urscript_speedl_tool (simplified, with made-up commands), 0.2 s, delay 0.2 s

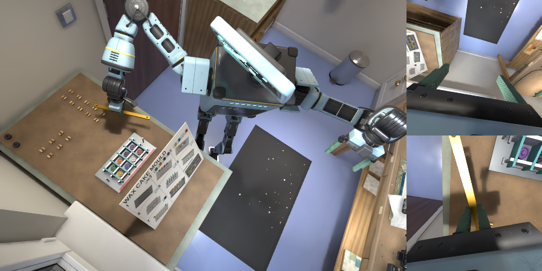R -234 1015 549, 0 100 -1, -17 -1 -99, 16. L 661 695 246, -17 94 -29, 86 0 -52, 110. Base. Camera 1974, 16 90 40, 98 -18 0

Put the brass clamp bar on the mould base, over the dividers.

right: speedl(in_tool([0.031, 0.140, 0.001, -0.01, -0.03, -0.70]), a=5)
right: rq_move(255)
left: speedl(in_tool([0.000, 0.000, 0.000, 0.00, 0.00, 0.00]), a=5)
left: rq_move(0)
set_base([0.000, 0.000, 0.00])
